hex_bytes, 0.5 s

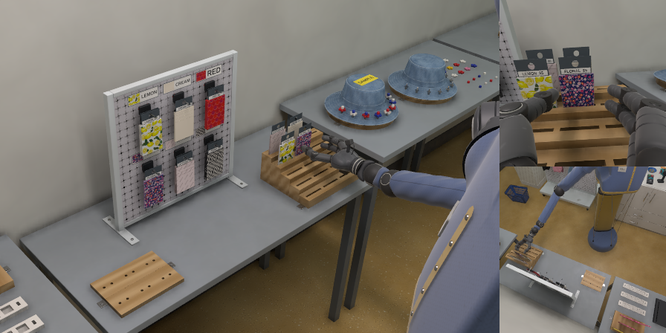R 297 1173 1906, -68 5 73, 73 12 67, 84, tips 0 -54 177, 15 53 178, -15 53 178. Base. Camera 2076, 3 56 83, 100 -5 0

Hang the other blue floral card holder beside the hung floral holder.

8207D698C7FE7E0804738800800800800800800800800800800800800
